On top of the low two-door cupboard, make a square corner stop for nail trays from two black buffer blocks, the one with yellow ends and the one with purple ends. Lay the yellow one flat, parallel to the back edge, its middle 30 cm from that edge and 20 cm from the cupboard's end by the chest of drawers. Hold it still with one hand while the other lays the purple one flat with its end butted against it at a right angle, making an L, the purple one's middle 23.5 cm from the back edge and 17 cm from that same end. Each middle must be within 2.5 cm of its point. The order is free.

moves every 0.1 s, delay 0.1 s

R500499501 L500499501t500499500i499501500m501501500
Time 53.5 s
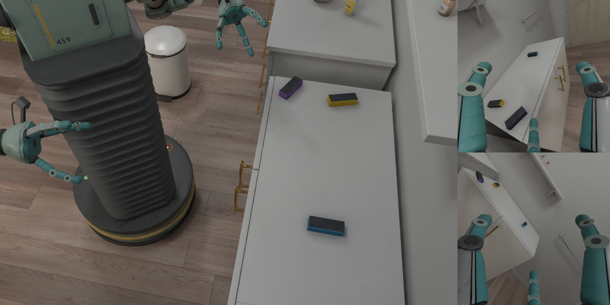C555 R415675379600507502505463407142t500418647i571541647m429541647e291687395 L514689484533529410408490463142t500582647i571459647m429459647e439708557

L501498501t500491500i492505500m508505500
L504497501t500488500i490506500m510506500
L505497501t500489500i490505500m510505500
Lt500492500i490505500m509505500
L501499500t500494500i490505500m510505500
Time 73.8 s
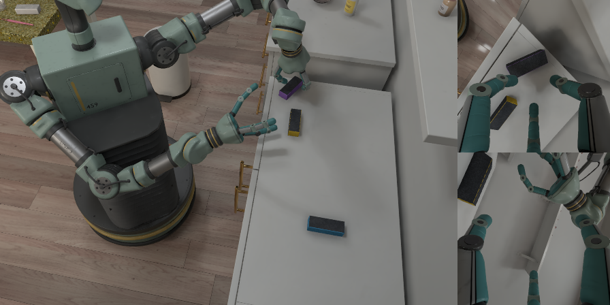C555 R530708432589466529466406498142t500418647i571541647m429541647e411750399 L557718477526594520549469582061t500539647i533481646m466481647e527676531

R524491511489499501500 L499503530503510501500
R516493508492499501500 L499502521502507501500
R508496504 L498501511
hold
hold
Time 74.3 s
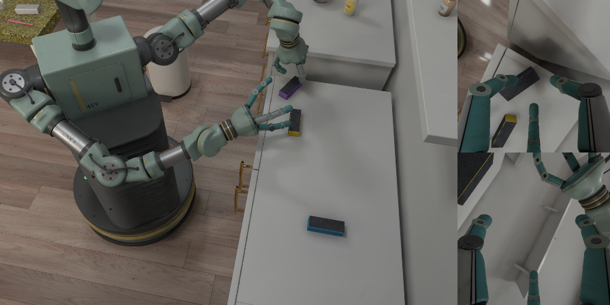C555 R540706435590472534467406510142t500418647i571541647m429541647e419734398 L558720487527594519559468574061t500539647i533481646m466481647e520675542

R498498501
hold
hold
hold
R498498501
R497497502 L500498500
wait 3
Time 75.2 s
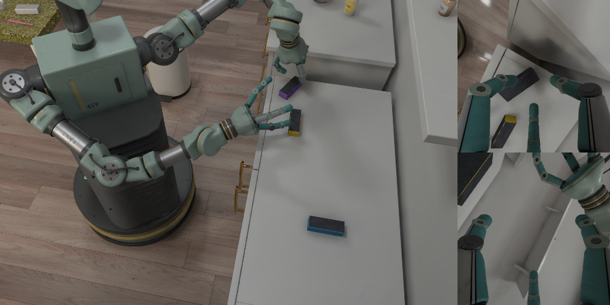C555 R539705436590472534468406510142t500418647i571541647m429541647e419735398 L558720487527594519559468574061t500539647i533481646m466481647e520674542

R499501501 L500502501500500499500
R500503501 L501508502
R501506503 L503516502
R502507503e503493500 L503523503500501499500
R501507503e503490498 L502525502
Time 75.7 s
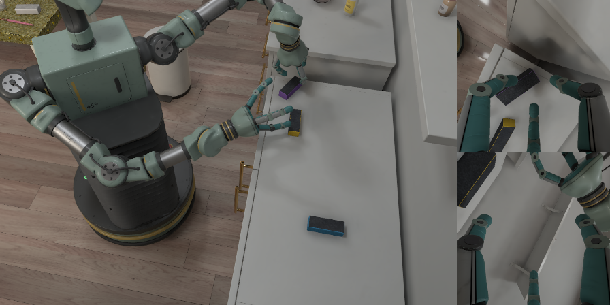C555 R540707436590472534468406510142t500418647i571541647m429541647e419735399 L559724487528594519559467574061t500539647i533481646m466481647e520676542

R501505501e503488497 L501524502
R500505500e502493499 L500519501
R499505500e502495500 L499515500
R498505501e501498500 L498508500
R498504501e501498500 L499504501t500495500i497502500m504502500
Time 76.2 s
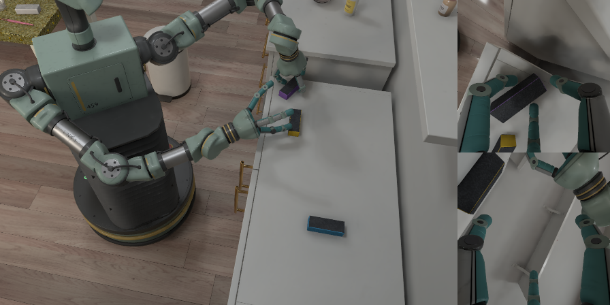C555 R541710436590472534467406510142t500418647i571541647m429541647e420733398 L560734488529594519559467574061t500539647i533481646m466481647e521682544

R498505501e501500501 L499500501t500488500i490505501m511506500
R499504501e501498501 Lt500487500i490505501m511506500
R499504501e501498501 Lt500494500i490505501m509505500
R498503501e502499501 Lt500495500i495503500
Re500499500 L499496500t500497499i497501499m503502499
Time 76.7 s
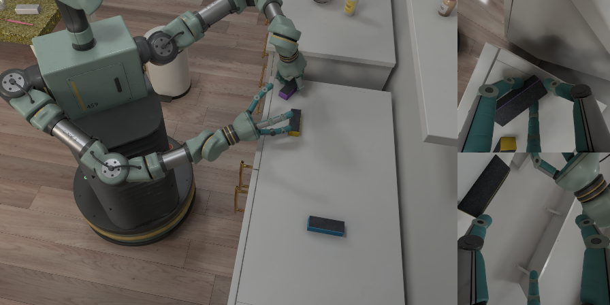C555 R541713437590472534467406510142t500418647i571541647m429541647e420733398 L560735488529594519559467574038t500527647i524487648m476487647e521682544

R498500501 L499493500t500496499i496502498m504502498
L499488501
L498483501t500497499
Rt500498499 L498478501
L498475500
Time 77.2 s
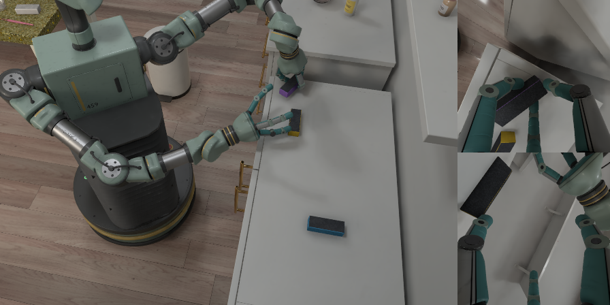C555 R541714437590472534467406510142t500419647i571541647m429541647e420733398 L560730488529594519559467574037t500526647i524486647m477487647e521680543

L499478500
L499483500
Rt500498499
Rt500497499
hold
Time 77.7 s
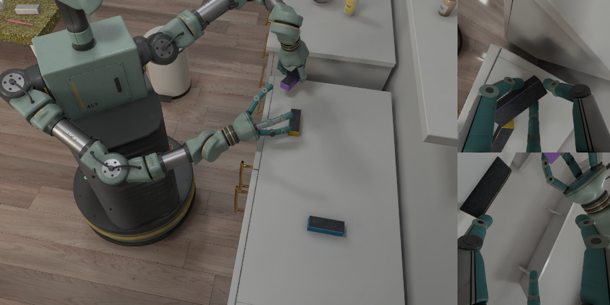C555 R541714437590472534467406510142t500419647i571541647m429541647e420733398 L560724488529594519559467574037t500526647i523486647m477487647e520677543

hold
hold
Rt500497499
hold
L498499501
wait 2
Rt500497499
L499498500i497503499
hold
L500498498500501500500
R498500501 L502498496501503500500
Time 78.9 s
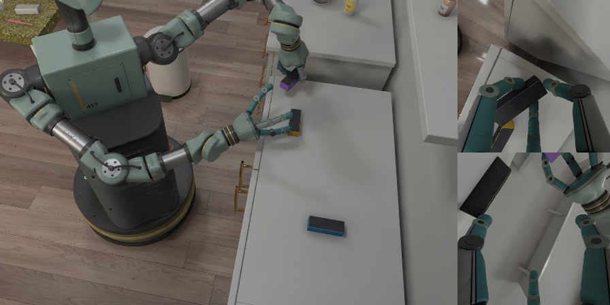C555 R541713437590472534467406510142t500418647i571541647m429541647e420733398 L560724488529594519559467574037t500526647i524487647m477487647e520677543

L505497491501506500500
R498501500 L508496486500510500500
Rt500496498 L512495480500514500500
L515494475500518500500
Rt500495498 L517494471500521500500
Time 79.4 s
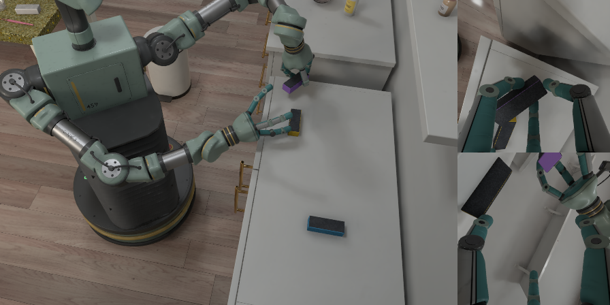C555 R541714437590472534467406510142t500419647i571541647m429541647e420733398 L563723482531594516569466565037t500526647i524487647m477487647e522677540

L518495469500522500500e514509480
Rt500494498 L518496469500522500500
L519496469500522499500
Rt500494497 L519497468500523499500
L519499468499523499500
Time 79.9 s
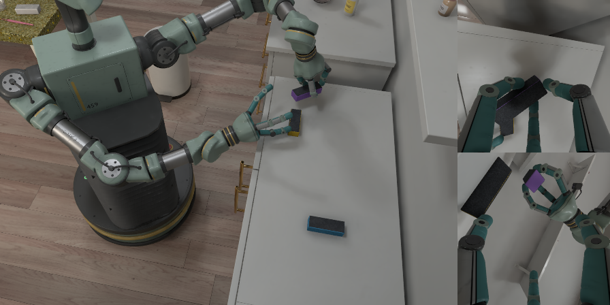C555 R541714437590472534467406509142t500419647i571541647m429541647e420733398 L572721468534594505586466538037t500526647i524487647m477487647e528678530

Rt500494497 L519501468500523500500
R499500501 L519504469500522500500
L518507470500522500500i496502498m502503499
L517512473499521500500
Rt500493498 L513515480499519499500
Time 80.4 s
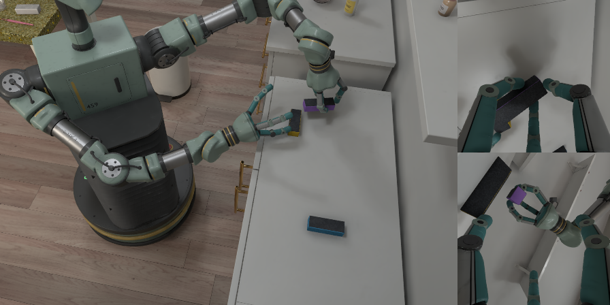C555 R541714437590472534467406509142t500419647i571541647m429541647e420733398 L581724453534594494594467506036t500526647i523487647m477487647e530676521

Rt500493497 L508518487499516499500
Rt500493497 L503517494499512499500
R498500501 L500514498500508500500
L499511500500504500500
Rt500493497 L499508501500502500500i498502499m503502499
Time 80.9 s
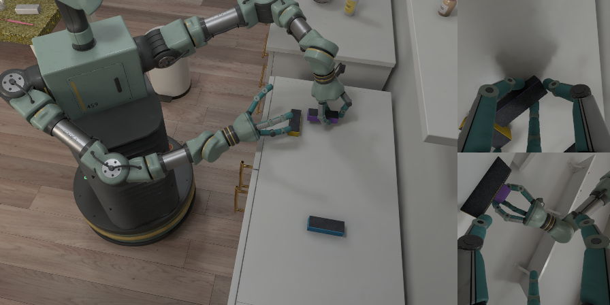C555 R541714437590472534467406510142t500418647i571541647m429541647e420733398 L584731448532594487593466487036t500526647i523487646m477488647e532680518

L499505501
hold
hold
hold
L495499501
Rt500493497 L492501502499501500500
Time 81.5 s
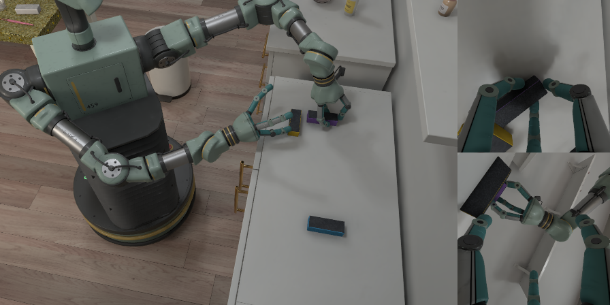C555 R541714437590472534467406510142t500418647i571541647m429541647e420733398 L584734448532594486593466485036t500526647i523487646m477488647e533681518

L490502503499502500500
L490502503
L491500503
L491499502
L492499502
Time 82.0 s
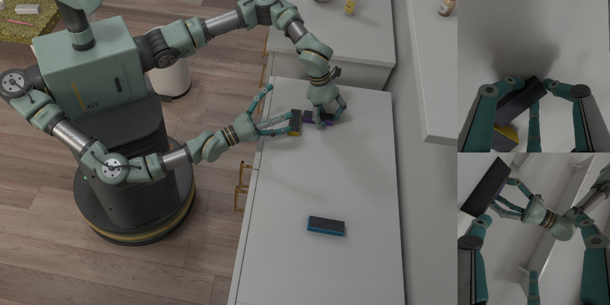C555 R541714437590472534467406510142t500418647i571541647m429541647e420733398 L581735448532594485593466484036t500526647i523487646m477488647e533684521

L493499502
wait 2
Li498501500m504501499
hold
Rt500492497
Li498500499m503501499
Lt500499500i499500500m501500500
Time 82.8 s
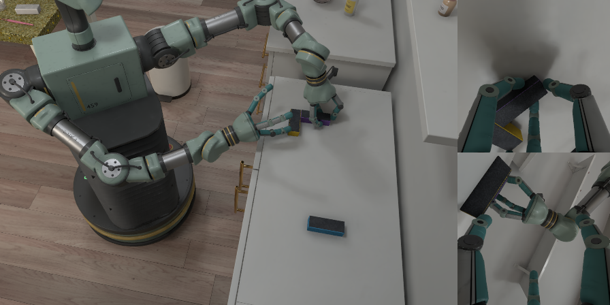C555 R541714437590472534467406509142t500418647i571541647m429541647e420733398 L579735449531594485593466484036t500526647i523487646m477487647e532685522

Lt500501500i501500500m499500500
Lt500502500i502499500m498499500
Lt500504500i503498500m497498500
Rt500493497 Lt500504500i504497500m496497500
Lt500507500i506496500m495496500
Li506496500
Li506496501
Li505496501
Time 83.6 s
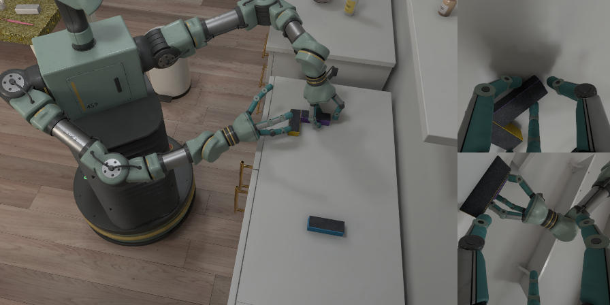C555 R541714437590472534467406509142t500418647i571541647m429541647e420733398 L579735449531594485593466484050t500534647i528485646m471484647e532685522

Rt500494496 Li504496501
Li504496501
Li504496501
Li504496501
L498499501i504496501
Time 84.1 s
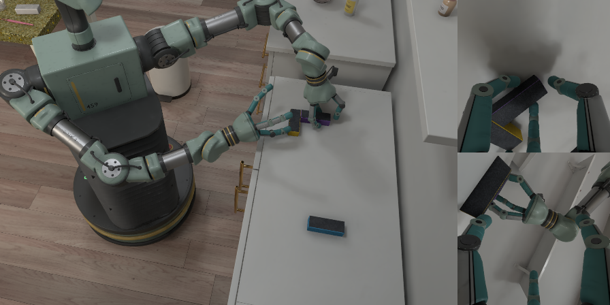C555 R541714437590472534467406509142t500418646i571541647m429541647e420733398 L579735449531594485593466484054t500535647i530483646m470483647e532685522

Rt500493498 L498495501
L498489501e500498498
Rt500494498 L499478501i503496501
L500467501i498501500
R498496501 L502455505i497503500
R498492500500500500500t500494498 L504449509t500504500i501501500m496497500
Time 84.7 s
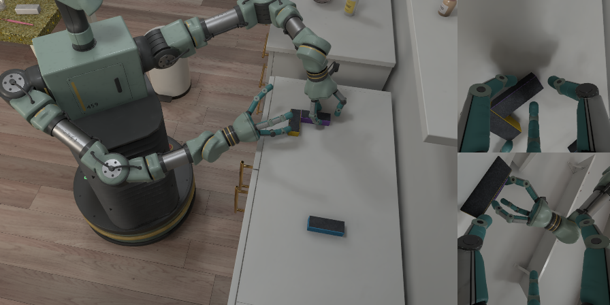C555 R541714437590472534467406510142t500419647i571541647m429541647e420733398 L579729449531594485593466484057t500535647i534479647m470483647e532682522

R496487500501500498500t500495498 L506451514t500510500i507497500m491495500
R494482499502500495500t500498499 L507458515
R489477498504500491500t500502501 L506470513
R485473496506500488500t500504502e497502498 L504480509
R476468492507500485500t500504502e493508495 L501489505
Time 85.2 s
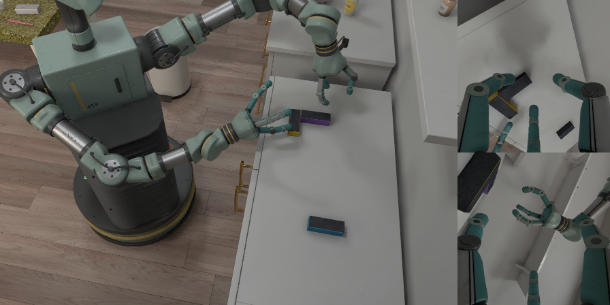C555 R540708436588467534462408508142t500414645i571541647m429541647e420734398 L582710454531594485593466484072t500545647i538478647m462478647e528671522

R469466489508500484500e489511492
R467468488507500485500e488513492
R471473491506500487500e490509494
R479481494504500490500e494505496
R486487497503500494500e497502498
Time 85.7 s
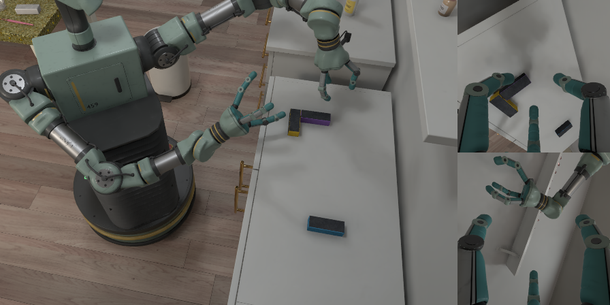C555 R528695431579445529443418499142t500418647i571541647m429541647e415739395 L582707455531594485593466484073t500545647i539478647m461478647e528670522

R492493498
hold
R498498500500500499500
hold
hold
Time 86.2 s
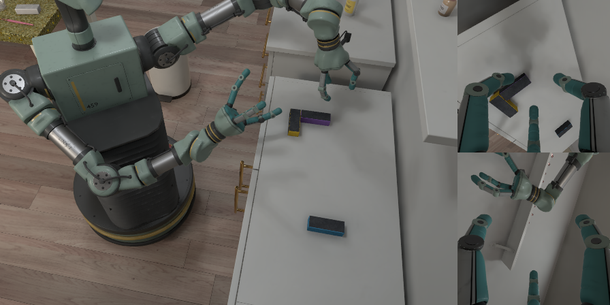C555 R524692430576440527439421497142t500418647i571541647m429541647e413740394 L582707455531594485593466484073t500545647i539478647m461478647e528670522

hold
hold
hold
hold
hold
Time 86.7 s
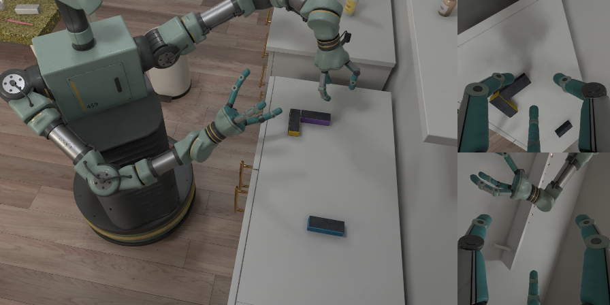C555 R524692430575440527438421497142t500418647i571541647m429541647e414740394 L582707455531594485593466484073t500545647i539478647m461478647e528670522

hold
hold
hold
hold
hold
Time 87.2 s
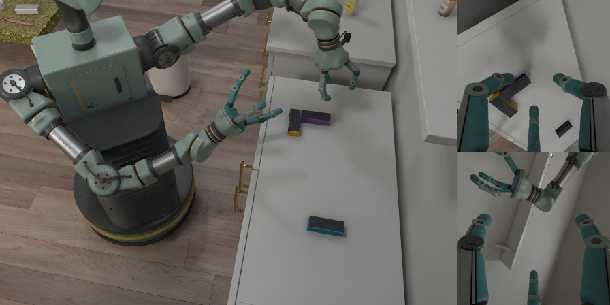C555 R524692430575440527438421497142t500418647i571541647m429541647e414740394 L582707455531594485593466484073t500545647i539478647m461478647e528670522

done
